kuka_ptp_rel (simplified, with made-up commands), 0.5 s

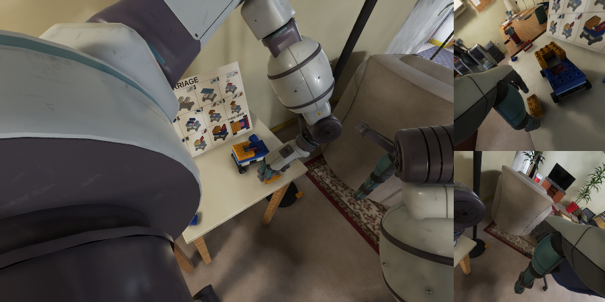R joints 57 9 -46 122 6 -115 49, 596 73 1001, 0 0 -100, 100 0 0, 119, tips 21 -14 152, 30 130 154, 6 130 155. L joints -57 141 33 104 -60 67 34, 495 305 794, 1 0 -100, 99 -10 1, 49, tips 22 -10 154, 21 -105 154, 9 -55 93. Torso joints 496. Base. Head 58 53. Camera 144 63 1454, 31 51 -80, 85 -52 0

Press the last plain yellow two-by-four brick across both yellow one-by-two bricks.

R: PTP_REL {A1 0.00, A2 0.01, A3 -0.01, A4 0.10, A5 -0.02, A6 -0.07, A7 0.02}
L: PTP_REL {A1 -1.71, A2 1.10, A3 -0.28, A4 -1.51, A5 -0.28, A6 -0.80, A7 -0.04}
L: GRIP(49.1)
